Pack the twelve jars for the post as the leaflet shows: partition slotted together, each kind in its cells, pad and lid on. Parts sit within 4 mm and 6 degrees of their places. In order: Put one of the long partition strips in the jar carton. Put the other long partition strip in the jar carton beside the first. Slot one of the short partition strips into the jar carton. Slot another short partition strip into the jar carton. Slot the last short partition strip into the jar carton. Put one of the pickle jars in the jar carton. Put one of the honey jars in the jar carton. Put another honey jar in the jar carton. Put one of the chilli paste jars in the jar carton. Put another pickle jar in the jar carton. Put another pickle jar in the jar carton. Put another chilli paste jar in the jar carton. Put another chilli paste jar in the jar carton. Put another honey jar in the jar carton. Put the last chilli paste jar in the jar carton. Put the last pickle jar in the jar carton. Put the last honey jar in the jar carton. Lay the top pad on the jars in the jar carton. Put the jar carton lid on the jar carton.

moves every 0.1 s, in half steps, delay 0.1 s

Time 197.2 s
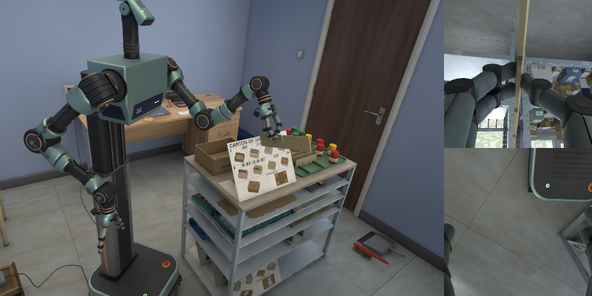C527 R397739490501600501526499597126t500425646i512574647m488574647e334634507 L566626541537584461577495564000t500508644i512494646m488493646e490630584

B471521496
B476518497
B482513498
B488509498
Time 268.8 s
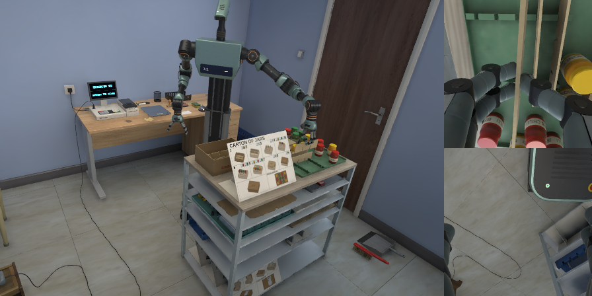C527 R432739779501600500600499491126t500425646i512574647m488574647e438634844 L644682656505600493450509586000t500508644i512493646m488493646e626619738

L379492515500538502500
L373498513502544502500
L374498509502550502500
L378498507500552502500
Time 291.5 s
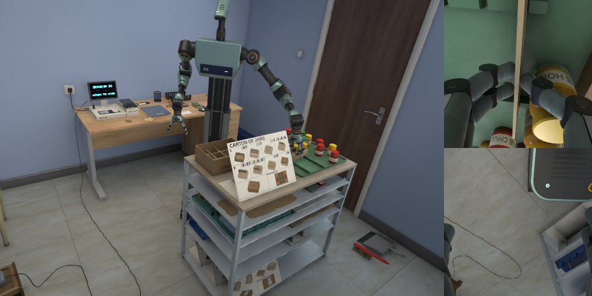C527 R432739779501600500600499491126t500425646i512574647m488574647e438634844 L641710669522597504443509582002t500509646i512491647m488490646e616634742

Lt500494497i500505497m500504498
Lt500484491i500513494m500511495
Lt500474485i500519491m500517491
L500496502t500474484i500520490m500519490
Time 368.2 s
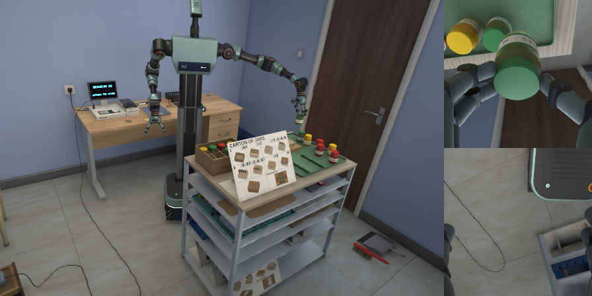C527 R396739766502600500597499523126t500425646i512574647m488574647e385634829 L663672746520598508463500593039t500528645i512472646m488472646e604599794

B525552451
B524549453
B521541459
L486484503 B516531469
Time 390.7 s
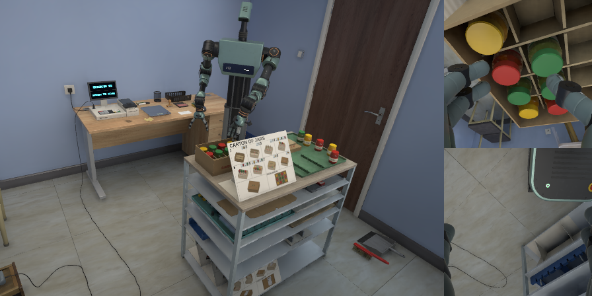C527 R472739807501600500600499492126t500425646i512574647m488574647e478634872 L531686657469595494520500402057t500538645i512464646m488464646e575632737

hold
hold
hold
hold
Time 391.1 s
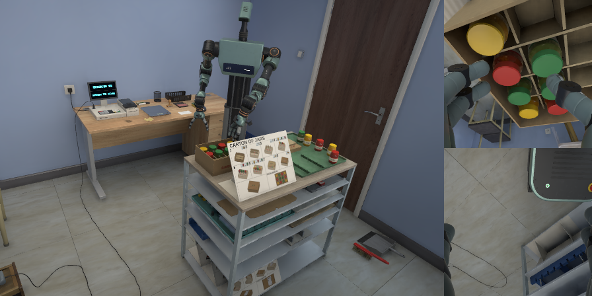C527 R473739808501600500600499492126t500425646i512574647m488574647e479634872 L532686658468595494520500402057t500538645i512464646m488464646e575632737

L518498503500496500500
L542498506500492500500
L572498509500486500500
L598498510500478500500
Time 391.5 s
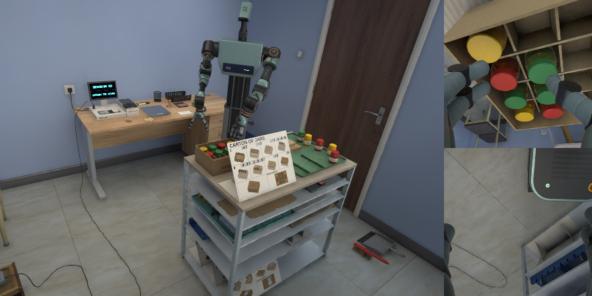C527 R472739807501600500600499492126t500425646i512574647m488574647e479634872 L541686658469595492526500404057t500538645i512464646m488464646e579637740

L614500511500472502500
L618500511500466502500
L622500513500462500500
L622500513500460500500
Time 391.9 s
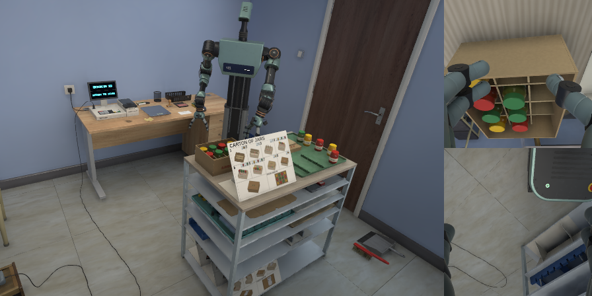C527 R472739807501600500600499492126t500425646i512574647m488574647e478634872 L566686660472595484550500413057t500538645i512464646m488464646e595646747

L618500513500458500500
L622498511500454500500
L620498511500452500500
L618500511500450500500
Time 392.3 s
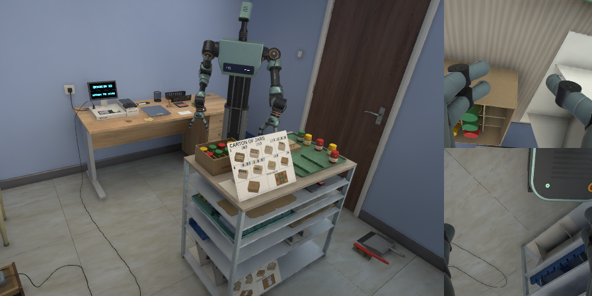C527 R472739807501600500600499492126t500425646i512574647m488574647e478634872 L593686662479594475576500435057t500538645i512464646m488464646e615649753

L616500511500450500500
L618498513500448500500
L618498513500448500500
L618500511498450500500
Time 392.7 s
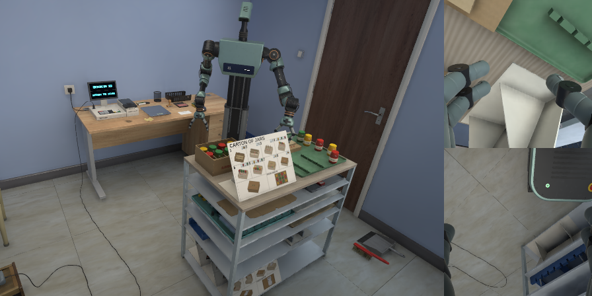C527 R473739807501600500600499492126t500425646i512574647m488574647e478634872 L619686664490594469595500469057t500538645i512464646m488464646e634646760

L620500511498448500500
L618498511500448500500
L618498511500450500500
L616500511500452500500
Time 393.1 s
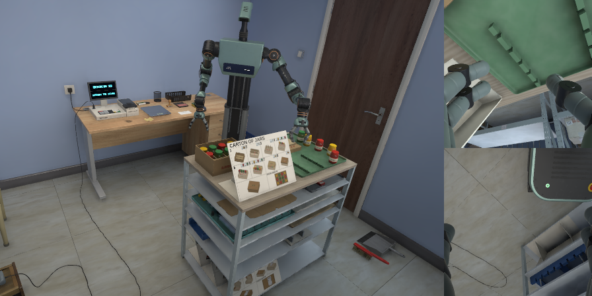C527 R473739808501600500600499492126t500425646i512574647m488574647e478634872 L645687666502594467600500507057t500538645i512464646m488464646e649638765

L616498509500454500500
L618498509500456498500
L620498511498456498500
L614498511498460498500
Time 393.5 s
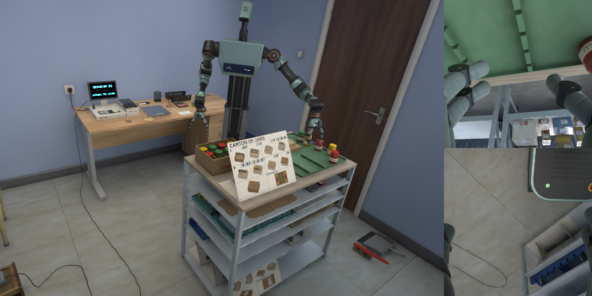C527 R473739807501600500600499492126t500425646i512574647m488574647e478634872 L672687668513594469591501541057t500538645i512464646m488464646e658630765

L618498511500464498500
L616500509500468500500
L602514508500474498500
L578528507500482498500
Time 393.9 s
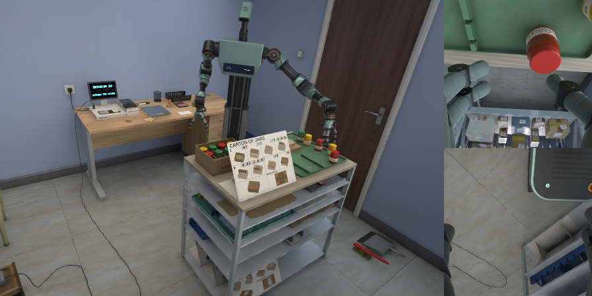C527 R473739808501600500600499492126t500425646i512574647m488574647e478634872 L697689670520594474579500562057t500538645i512464646m488464646e660625760

L544536504
L516536503498498498500
L500522502
L498506502500500498500
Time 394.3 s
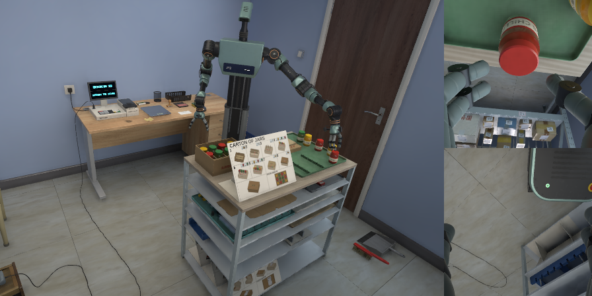C527 R473739807501600500600499492126t500425646i512574647m488574647e478634872 L704696670522594474576500565057t500538645i512464646m488464646e657625756

hold
hold
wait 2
L496496502
hold
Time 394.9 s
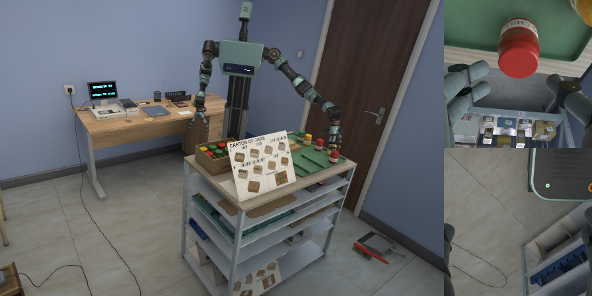C527 R473739807501600500600499492126t500425646i512574647m488574647e479634872 L704696670522594474576500565057t500538645i512464646m488464646e656625756

hold
hold
L500514502t500498500i500501500m500502500
L502532502t500494500i500505500m500505500
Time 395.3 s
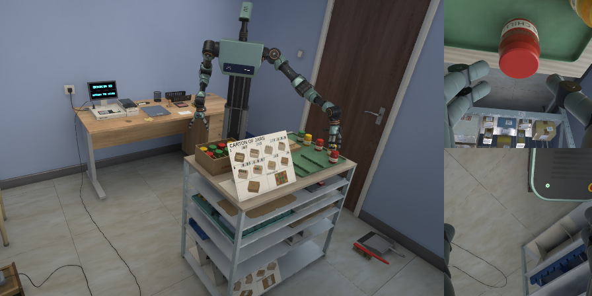C527 R473739808501600500600499492126t500425646i512574647m488574647e479634872 L704697670522594474576500565057t500537645i512464646m488464646e656625755

L500534502t500498500i500502500m500502500
L500526502t500491499i500507499m500507499
L500514502t500497500i500503500m500503500
Lt500496500i500505500m500505500
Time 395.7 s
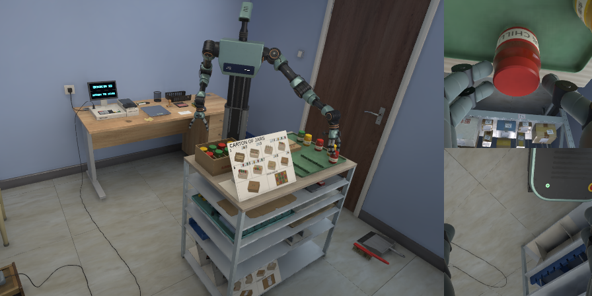C527 R473739807501600500600499492126t500425646i512574647m488574647e479634872 L704704670522594474576500565044t500530645i512469646m488470646e653626752

Lt500501501i500504501m500504501
Li500504500m500504500
Lt500496499
L498498502t500484495i500510497m500510497
Lt500474491i500517495m500517495
L498494502t500472490i500520494m500520494
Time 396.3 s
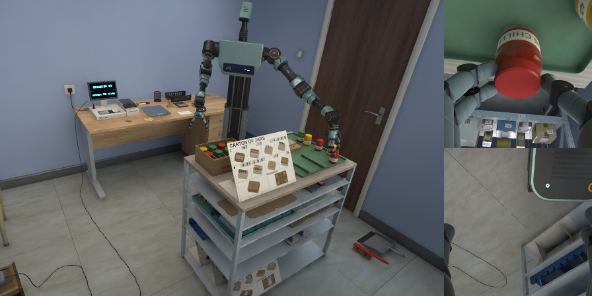C527 R473739807501600500600499492126t500425646i512574647m488574647e479634872 L704704670522594474576500565039t500529645i512472646m488473646e653626752

L498480502i500520494m500520494
L498462502t500474491
L498436500t500476491
L496414502t500476492i500519495m500519495
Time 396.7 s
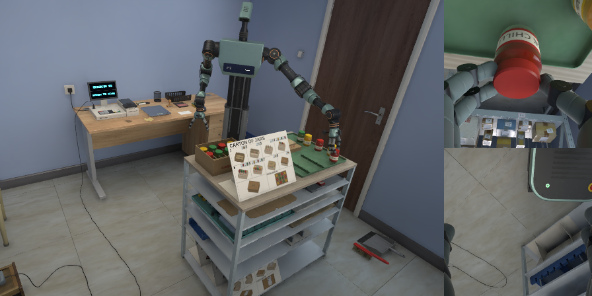C527 R473739807501600500600499492126t500425646i512574647m488574647e478634872 L704697670522594474576500565038t500528645i512472646m488473646e656625755

L486404501498502500500t500477492
L470406501500504500500i500518495m500518495
L438424497500512500500t500478493
L406448494500518502500
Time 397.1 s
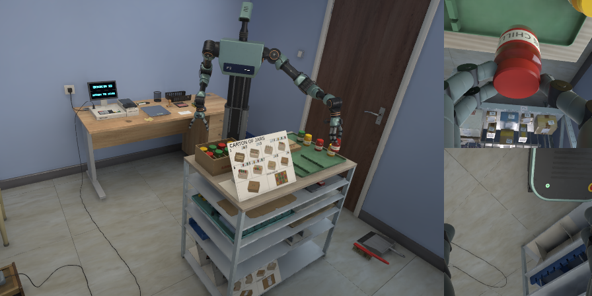C527 R473739808501600500600499492126t500425646i512574647m488574647e478634872 L697678670522594473579500561039t500528645i512472646m488472646e663621762

R498500502 L386472491500524502500
L380486491500528500500t500479493
L378496491500532500500i500517495m500517495
L380496491500536502500
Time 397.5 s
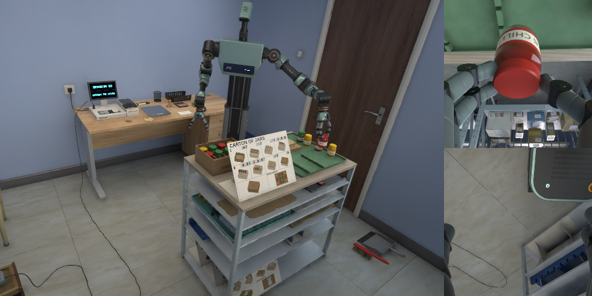C527 R473739808501600500600499492126t500425646i512574647m488574647e478634872 L672675667516594469590500544039t500528645i512472646m488473646e661625765

L380496491500538502500
L382496491500538500500
L380496491500540500500
L380496491500542500500
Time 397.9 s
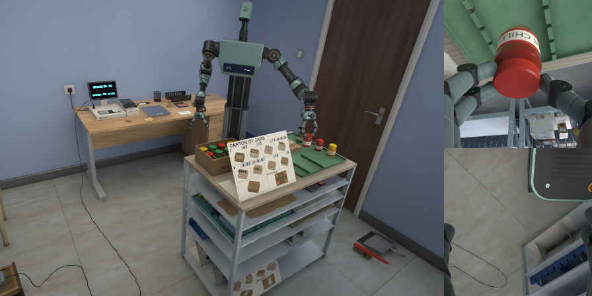C527 R473739808501600500600499492126t500425646i512574647m488574647e479634872 L646675665506594466599500516039t500528645i512472646m488473646e651635762

L378494489500544502500
L380496489500544502500
L382496491500544500500
L382496491500544500500
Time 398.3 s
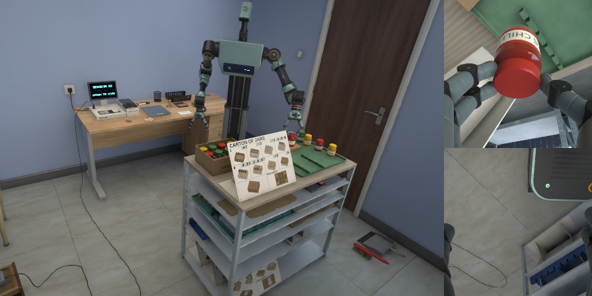C527 R473739808501600500600499492126t500425646i512574647m488574647e479634872 L619675662494594467598500482039t500528645i512472646m488473646e634644757

L382496491500544500500
L380496491500544500500
L382496491500540502500
L380496491500540502500
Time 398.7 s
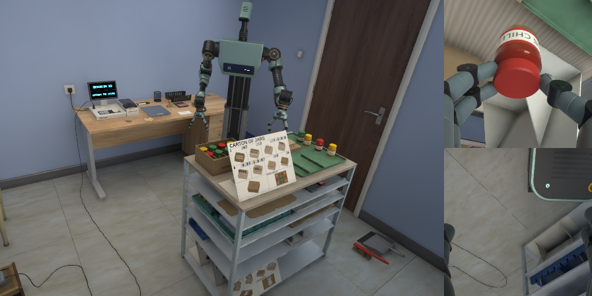C527 R473739807501600500600499492126t500425646i512574647m488574647e479634872 L593675660483594471587501452039t500528645i512472646m488473646e614648751

L380496491498538500500
L382494491498536500500
L384494491500534500500
L384496489500530500500
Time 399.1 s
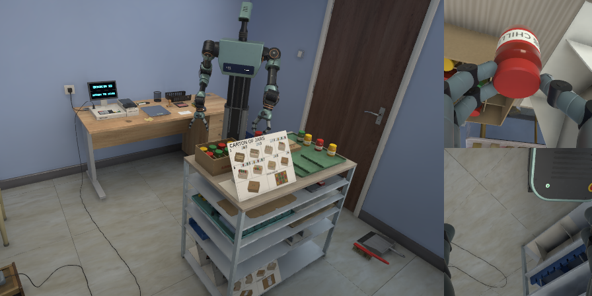C527 R472739808501600500600499492126t500425646i512574647m488574647e479634872 L566675657476594476570500429039t500528645i512472646m488473646e593645746

L390496492500526502500
L402496494498520502500
L424496495498514500500
L448496498500510500500
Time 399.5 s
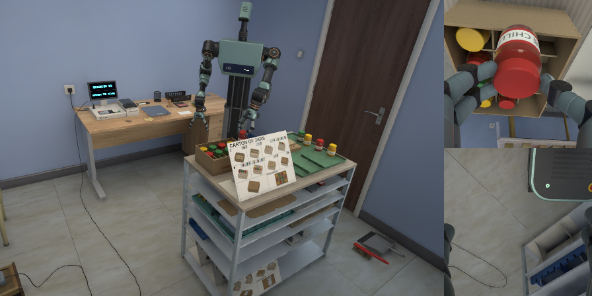C527 R472739808501600500600499492126t500425646i512574647m488574647e479634872 L544675655472594480558500418039t500528645i512472646m488473646e579639742

L478496501
hold
hold
hold
